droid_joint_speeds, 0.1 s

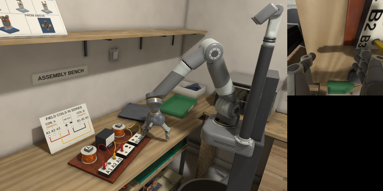R joints -56 25 -21 120 -26 56 29, 427 180 48, 2 -35 -94, 100 1 2, 123, tips 0 -74 176, 30 66 179, 0 72 178, -30 72 178. Torso joints 657. Base. Camera -44 1245 743, 45 -82 -36, -87 -50 5

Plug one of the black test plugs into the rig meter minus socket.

[0.00, 0.00, 0.00, 0.00, 0.00, 0.00, 0.00, 0.20, 0.000, 0.000, 0.000, 0.000, 0.016, -0.002, 0.000, 0.000, 0.000, 0.000, 0.000, 0.000, 0.000, 0.000, 0.000, 0.00]
